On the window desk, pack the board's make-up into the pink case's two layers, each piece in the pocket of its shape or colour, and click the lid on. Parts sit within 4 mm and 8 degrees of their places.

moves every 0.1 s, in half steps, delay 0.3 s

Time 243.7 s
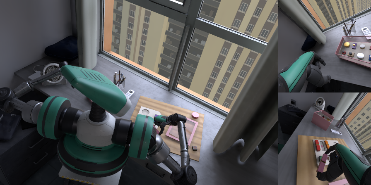C542 R562793491487599493436497577044t515507624i514588625m506545564r490542558l478542552e590759395 L429754537500600500499500400023t515479624i515427626m507456574r490460566l478461560e361726464

R457502537506462498500
R457502537508462501500
R457506537508462501500
R459508535508464501500
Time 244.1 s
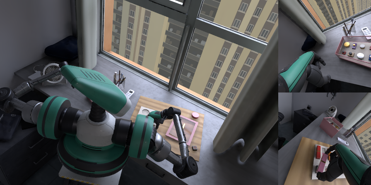C542 R553793498491599495418495557044t515507624i514588625m506545564r490542558l478542552e592760409 L429754537500600500499500400023t515479624i515427626m507456574r490460566l478461560e361726464

R463510531506468498500
R470514524506474500500
R481520517504484500500
R489518509502492500500
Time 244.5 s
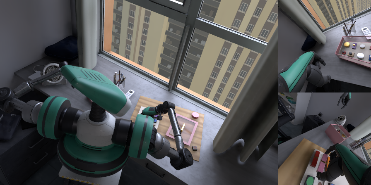C542 R545795505492600497406493534044t515507624i514588625m506545564r490542558l478542552e588763421 L429754537500600500499500400023t515479624i515427626m507456574r490460566l478461560e361726464

hold
R498502500
hold
hold
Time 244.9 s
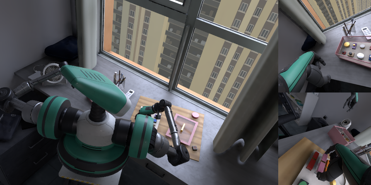C542 R542798508492600498404493526044t515507624i514588625m506545564r490542558l478542552e586765425 L429754537500600500499500400023t515479624i515427626m507456574r490460566l478461560e361726464

R502506498504500500500
R504512498506500500500
R502512498
R502508498
R502504498
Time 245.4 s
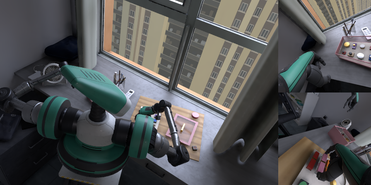C542 R542800508492600500404492526044t515507624i514588625m506545564r490542558l478542552e586765424 L429754537500600499499499400023t515479624i515427626m507456574r490460566l478461560e361726464

R504502498500500498500
R502500500500502494500
R500502500499502490500
R498502500497502490500
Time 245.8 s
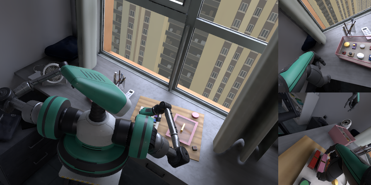C542 R543801508492600501404492526044t515507624i514588625m506545564r490542558l478542552e586765423 L429754537500600500499500400023t515479624i515427626m507456574r490460566l478461560e361726464

R496502500497502492500
hold
R498500498498500498500
R500500500488500503500
